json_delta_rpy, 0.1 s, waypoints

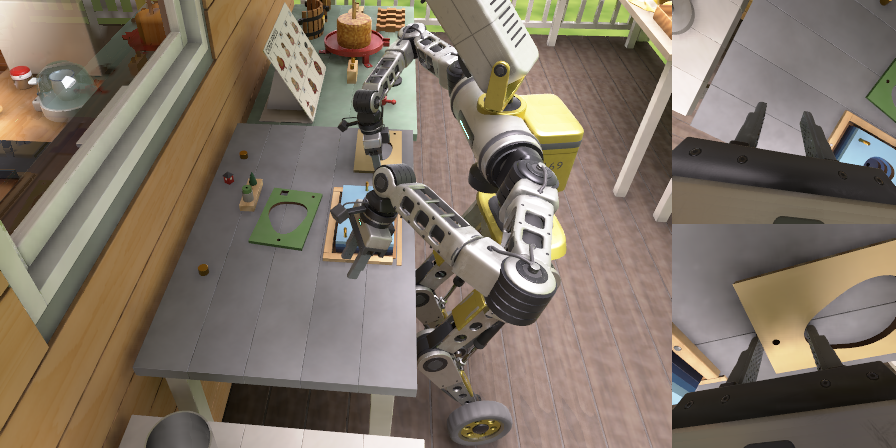R 254 -277 15, -19 3 -98, -18 -98 0, 56. L 396 261 169, 37 4 -93, 11 -99 0, 45. Base. Camera 480 1007 956, -5 -74 -67, -100 9 -2

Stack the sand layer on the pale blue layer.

{"right": {"position": {"x": 2.0, "y": 4.9, "z": 52.2}, "rotation": {"roll": 0.2, "pitch": -0.1, "yaw": 5.7}, "grip": 0.42}, "left": {"position": {"x": 0.1, "y": -0.6, "z": 0.7}, "rotation": {"roll": 0.1, "pitch": -0.1, "yaw": -0.4}}}
